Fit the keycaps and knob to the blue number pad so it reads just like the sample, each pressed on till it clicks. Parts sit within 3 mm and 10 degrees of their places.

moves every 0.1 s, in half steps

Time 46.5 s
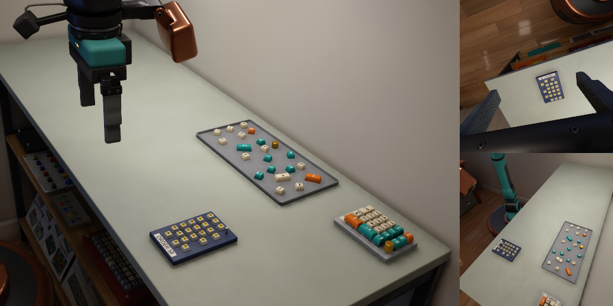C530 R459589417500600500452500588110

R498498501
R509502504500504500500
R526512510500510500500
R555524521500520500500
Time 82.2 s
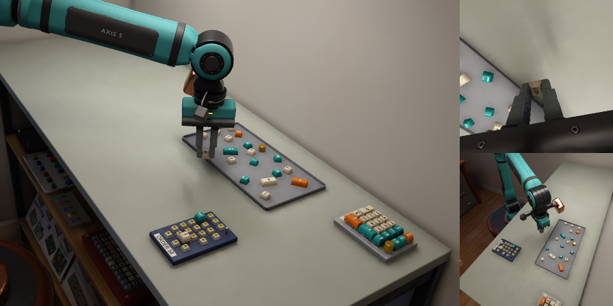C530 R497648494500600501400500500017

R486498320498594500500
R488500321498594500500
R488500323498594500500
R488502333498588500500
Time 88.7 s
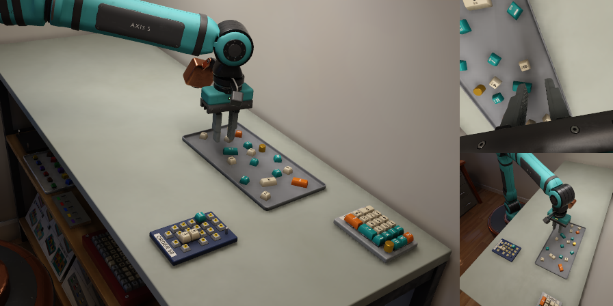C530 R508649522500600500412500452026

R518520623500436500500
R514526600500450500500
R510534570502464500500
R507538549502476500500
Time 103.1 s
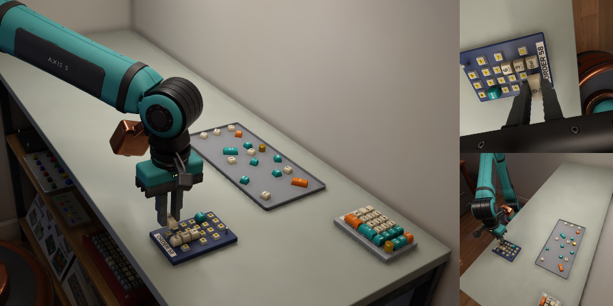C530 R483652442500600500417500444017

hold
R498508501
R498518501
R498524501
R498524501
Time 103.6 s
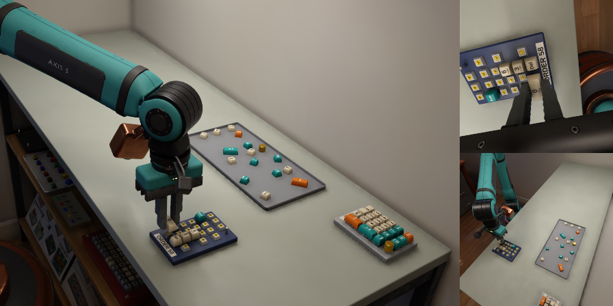C530 R483654442500600500417500444017

R498518500
hold
R498504500
R498500501
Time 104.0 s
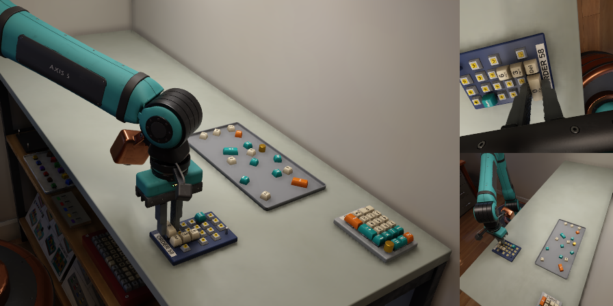C530 R483657442500600500417500444017

hold
hold
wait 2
R498498500500500500510
R498498500500500500505
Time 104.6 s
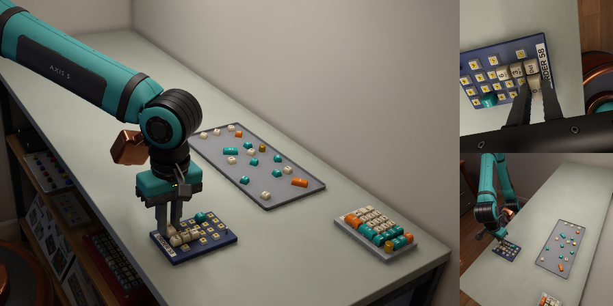C530 R483657442500600500417500444026

hold
hold
R498490501
R498480501
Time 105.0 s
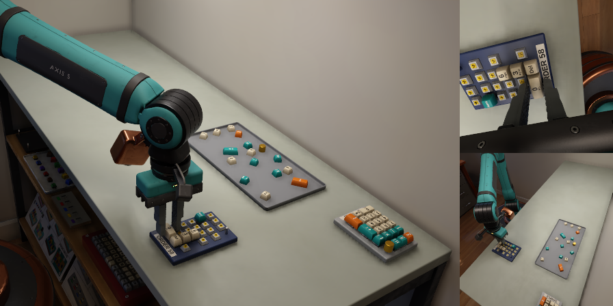C530 R483657442500600500417500444022

R498476501
R498480500
hold
hold
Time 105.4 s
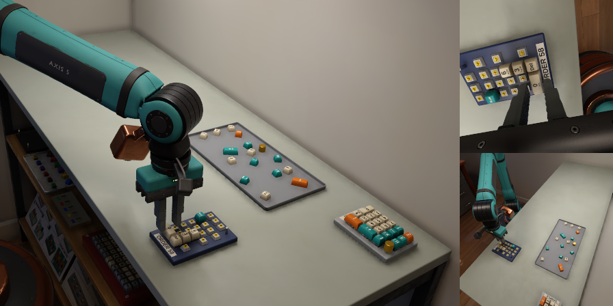C530 R483654442500600500417500444022

hold
R498496501500500500479
hold
hold
hold
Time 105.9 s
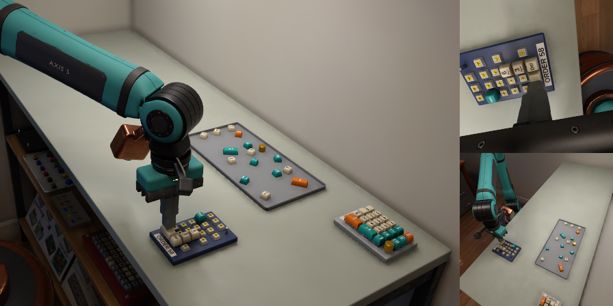C530 R483654442500600500417500444000

R498504500
R498516500
R498528500
R498534501
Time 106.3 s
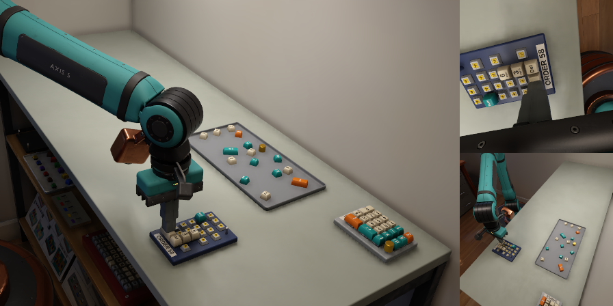C530 R483657442500600500417500444000

R498528501
R498524501
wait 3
R498496501
R499472504
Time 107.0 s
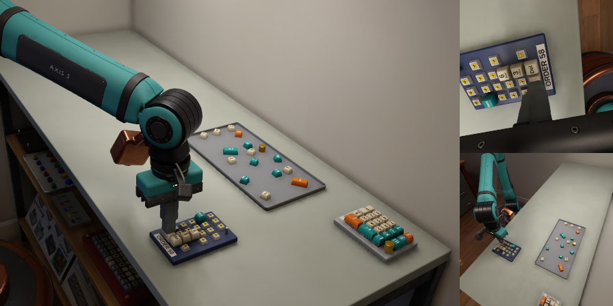C530 R483657442500600500417500444000

R506458518500496500500
R516450537500494498500
R528458566500490500500
R541468590500488500524
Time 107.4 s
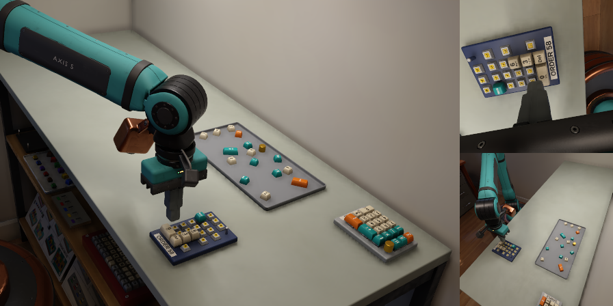C530 R485651446500600500419500442000

R554478613500484500500
R562484631500482500500
R568490641500480498500
R571494646500480498500
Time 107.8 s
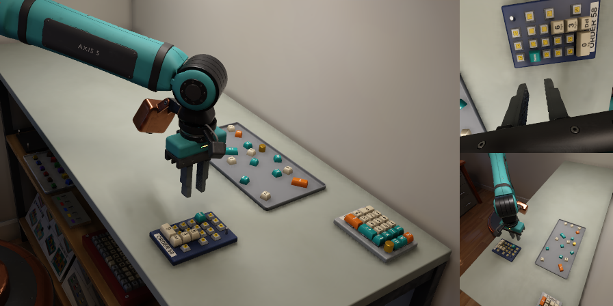C530 R494648465500600500424499435024

R571498646500480498500
R571498646500480500500
R571498646502478500500
R571498646502478500500
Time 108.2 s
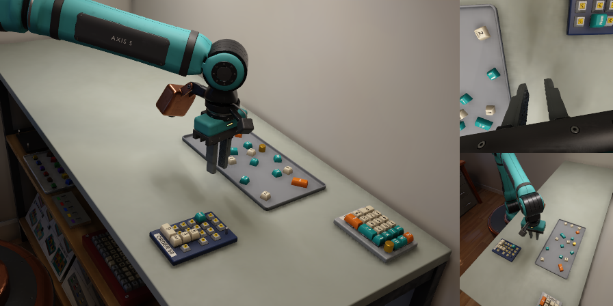C530 R504648485500600499431499428024

R571500646502478499500
R569502645500480498500
R565508636500482498500
R559512625500482498500
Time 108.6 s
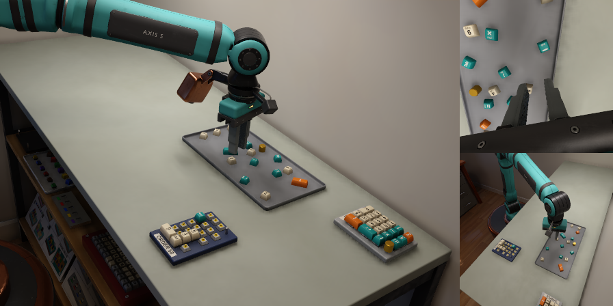C530 R517649510500600499440499420024

R550520604502486500500
R540526583502488500500
R527534560502492500500
R517536541500494498500
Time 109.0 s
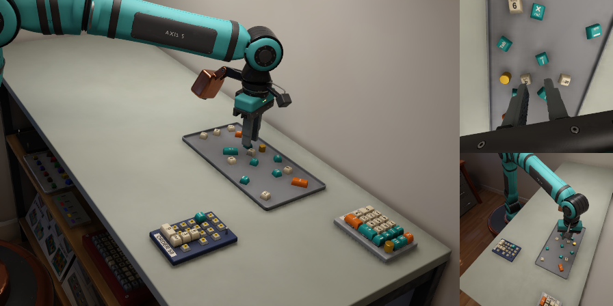C530 R524653525500600500446499416024

R509528525500496498500
hold
hold
hold
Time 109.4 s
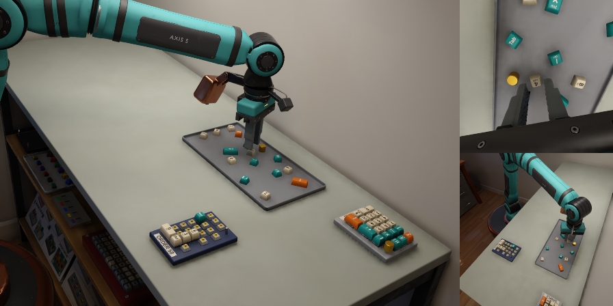C530 R526657528500600500448500415024

hold
R500508500500498500500
R500518500500494500500
R500526500
R500528502
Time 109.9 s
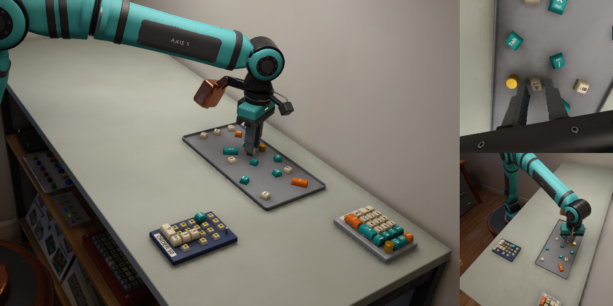C530 R526660528500600500450500414024

R498520501
R498512501
R498504500
R498500500500500500476
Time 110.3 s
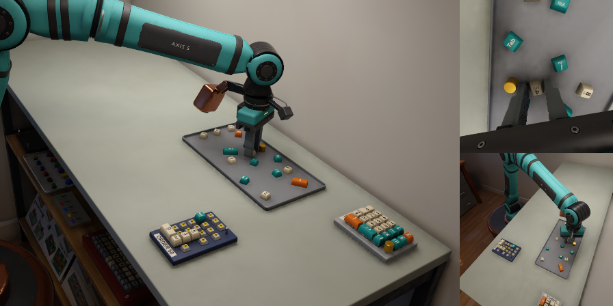C530 R526662528500600500450500413024

hold
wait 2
R498494501
R498482501
R496466499500502500500
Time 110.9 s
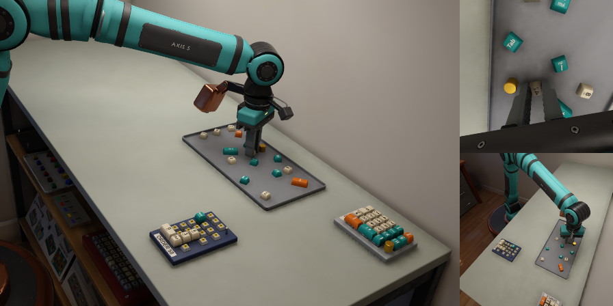C530 R526662528500600500450500413017

R490448483500514500500
R480438462500528500500
R464438432500550500500
R452444407500568498500
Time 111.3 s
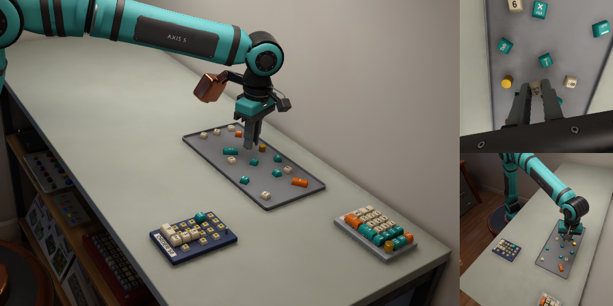C530 R524654523500600500440500420017

R441456382500588498500
R433470363500600500500
R427482354500608500500
R424490349500612500500
